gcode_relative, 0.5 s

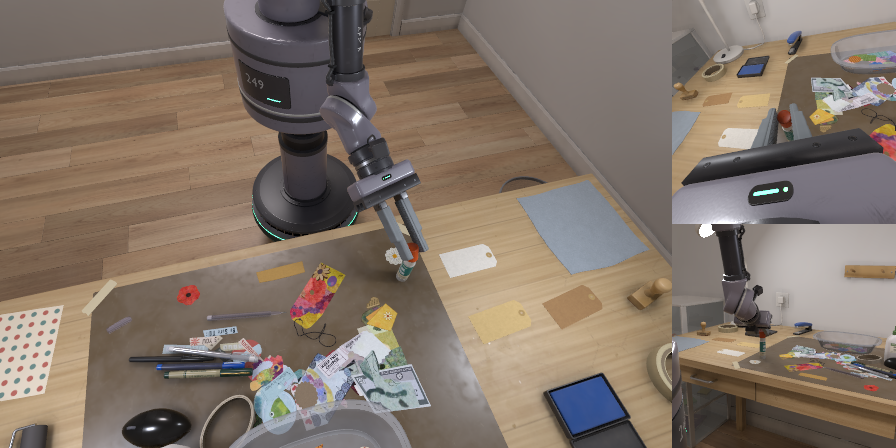R 420 499 107, 43 75 -50, 87 -50 0, 22. Camera 777 525 668, -50 -25 -83, -49 87 4

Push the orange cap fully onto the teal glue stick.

G91 G1 X2.2 Y3.9 Z-4.8 A-11.9 B7.3 C-0.8 S0.0
